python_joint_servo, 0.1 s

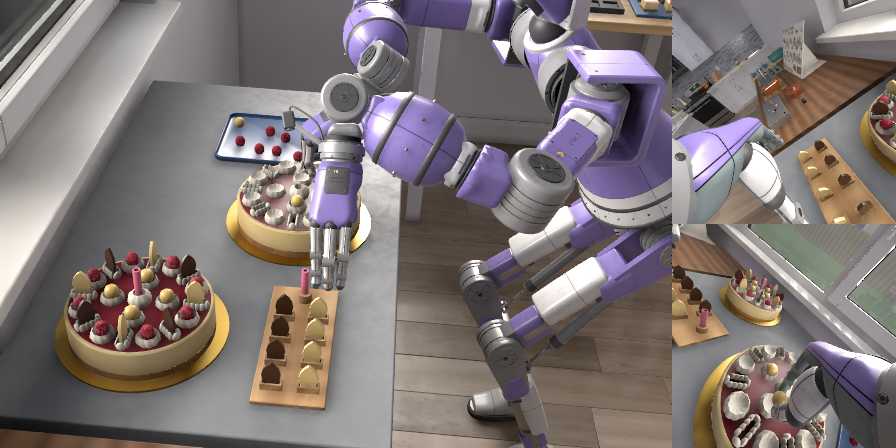R joints 130 8 -91 97 -120 83 -97, 529 115 908, 0 0 -100, 99 17 0, 9, tips 15 28 124, 16 61 126, 7 44 70, -10 40 62. L joints 126 59 -73 86 50 -115 92, 561 442 983, -1 0 -100, -18 -98 0, 96, tips 15 12 123, 21 -106 124, 4 -106 125, -13 -107 122. Torso joints 307. Base. Camera 678 1414 1756, -11 -80 -59, -99 10 4
right.servo_j([2.277, 0.134, -1.595, 1.699, -2.101, 1.444, -1.701])
right.gripper.move(0.009)
right.move_thumb(0.015, 0.028, 0.124)
right.move_index(0.016, 0.061, 0.126)
right.move_middle(0.007, 0.044, 0.070)
right.move_ring(-0.010, 0.040, 0.062)
left.servo_j([2.193, 1.021, -1.269, 1.507, 0.878, -2.013, 1.604])
left.gripper.move(0.096)
left.move_thumb(0.015, 0.012, 0.123)
left.move_index(0.021, -0.106, 0.124)
left.move_middle(0.004, -0.106, 0.125)
left.move_ring(-0.013, -0.107, 0.122)
torso.move(0.307)
base.move(0.000, 0.000, 0.000)

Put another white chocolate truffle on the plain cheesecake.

right.servo_j([2.257, 0.130, -1.612, 1.690, -2.122, 1.427, -1.698])
right.gripper.move(0.000)
right.move_thumb(0.016, 0.032, 0.124)
right.move_index(0.016, 0.058, 0.125)
right.move_ring(-0.010, 0.040, 0.063)
